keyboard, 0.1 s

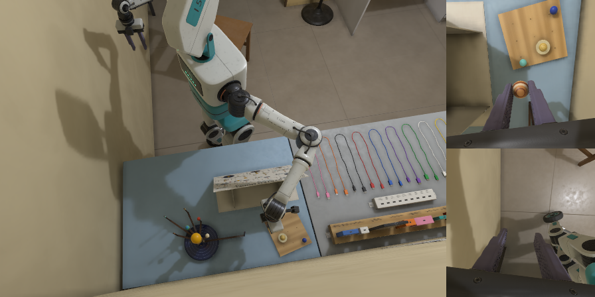R -517 1094 1108, 0 100 0, 100 0 5, 52. L 136 1220 188, 0 100 0, 28 0 -96, 29. Base. Camera 1395, -5 91 41, 100 5 0

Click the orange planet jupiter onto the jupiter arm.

L> a25 r8 s3 x29
